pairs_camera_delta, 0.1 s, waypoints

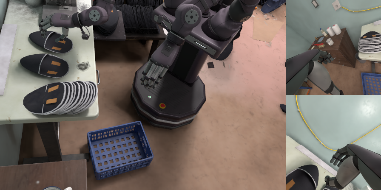R -421 -265 1123, -64 42 64, -77 -28 -58, 42, tips 15 13 140, 21 70 140, 4 71 141, -12 71 136, -27 74 121. L 43 -85 954, -17 58 80, 58 -59 56, 114, tips 15 24 137, 21 -109 141, 4 -109 141, -13 -110 136, -28 -111 118. Camera 1739, 17 -58 -80

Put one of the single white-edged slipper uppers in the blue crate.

R: position x=-15 y=+42 z=+18 rotation rx=-4.9 ry=-4.9 rz=+9.4 grip=+1 thumb thumb_x=+0 thumb_y=+0 thumb_z=+0 index index_x=+0 index_y=+0 index_z=+0 middle middle_x=+0 middle_y=+0 middle_z=+0 | L: position x=+0 y=+0 z=+0
